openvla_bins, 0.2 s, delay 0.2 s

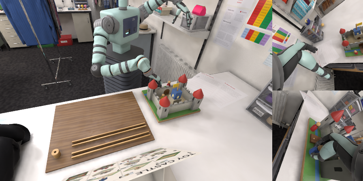R 126 -26 908, -4 76 65, 98 15 -12, 19, tips 13 22 104, 18 54 105, 4 54 105. L 278 -417 831, -3 76 65, -82 -39 42, 81, tips 13 10 103, 18 -89 104, 3 -90 105. Base. Camera 1567, 4 -76 -65

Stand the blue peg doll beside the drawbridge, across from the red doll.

128 129 129 128 128 128 14 128 128 128 128 128 128 128 128 128 128 128 128 128 128 128 255 128 128 128 128 128 128 128 128 128 128 128 128
